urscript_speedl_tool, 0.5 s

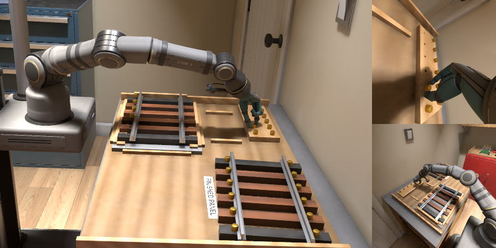R 236 527 1196, 22 95 -22, 71 0 70, 10, tips 13 23 105, 13 55 105, 5 36 62. Base. Camera 578, 2 41 91, 100 -6 0

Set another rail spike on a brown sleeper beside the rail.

speedl(in_tool([0.000, 0.000, 0.001, 0.00, 0.00, 0.00]), a=5)
rq_move(255)
set_thumb([-0.001, 0.012, 0.000])
set_index([0.000, -0.007, 0.001])
set_middle([0.000, 0.000, 0.000])
set_base([0.000, 0.000, 0.000])
